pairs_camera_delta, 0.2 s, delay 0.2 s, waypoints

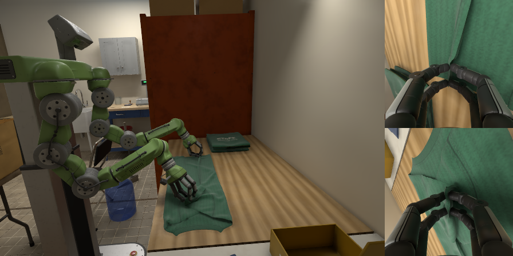R -10 297 852, 56 83 -6, -70 51 51, 0, tips 17 -10 145, 18 6 144, -18 8 144, -18 -9 144. L 46 177 1329, 58 78 23, -81 58 10, 0, tips 18 9 144, 18 -6 143, -18 -7 143, -18 7 143. Base. Camera 533, -5 -97 -25

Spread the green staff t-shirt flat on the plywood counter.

R: position x=+1 y=+0 z=+0 rotation rx=+0.1 ry=-0.8 rz=-0.3 grip=-1 thumb thumb_x=+1 thumb_y=+20 thumb_z=-11 index index_x=+0 index_y=-27 index_z=-16 middle middle_x=+0 middle_y=-29 middle_z=-17 ring ring_x=+0 ring_y=+29 ring_z=-17 | L: position x=-1 y=+1 z=+0 rotation rx=-0.1 ry=-0.1 rz=+0.6 thumb thumb_x=+0 thumb_y=-19 thumb_z=-10 index index_x=+0 index_y=+25 index_z=-16 middle middle_x=+0 middle_y=+27 middle_z=-16 ring ring_x=+0 ring_y=-27 ring_z=-16 | base forward=+0 left=+0 turn_left=+0.0
